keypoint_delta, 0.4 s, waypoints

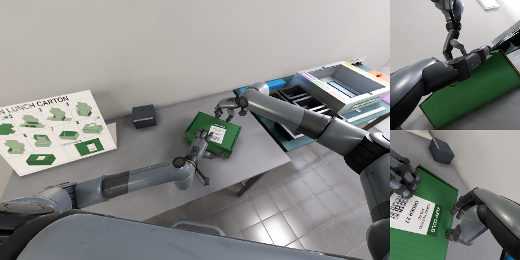R 144 533 496, 1 100 1, -79 0 61, 33, tips 17 22 123, 26 71 125, 6 71 125, -15 72 121. L 52 582 366, 29 72 64, -27 70 -66, 45, tips 110 -45 67, 29 -107 123, 6 -105 126, -18 -107 121. Base. Head 8 52. Camera 1444, 0 79 61, 100 0 0

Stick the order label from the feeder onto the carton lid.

R490520471489502509496498502t500500501i500500501m500499500r499501500 L429509531510496499513502490t500500500i500500500m500499500 B500500500
